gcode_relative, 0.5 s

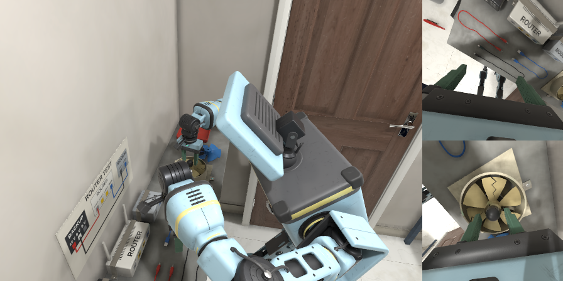R 357 -421 101, -1 0 -100, 83 -56 -1, 50. L 468 85 264, 0 0 -100, 0 -100 0, 110. Base. Camera 504 604 946, -19 -80 -57, -98 20 5

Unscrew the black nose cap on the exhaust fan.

T1 G91 G1 X0.1 Y0.1 Z-9.9 A0.0 B0.0 C0.0 S20.1
